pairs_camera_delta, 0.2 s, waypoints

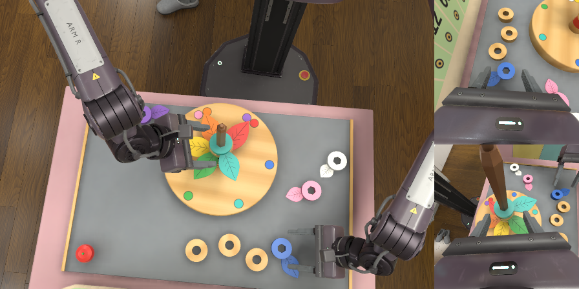R -23 3 859, 66 6 75, 17 96 -23, 72. L 183 250 938, -68 15 72, 5 -97 24, 68. Base. Camera 1044, 0 -24 -97

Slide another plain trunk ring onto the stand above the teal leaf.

R: position x=-49 y=+30 z=-5 rotation rx=+0.0 ry=+2.0 rz=+7.8 | L: position x=-1 y=+0 z=+0 | base forward=+0 left=+0 turn_left=+0.0
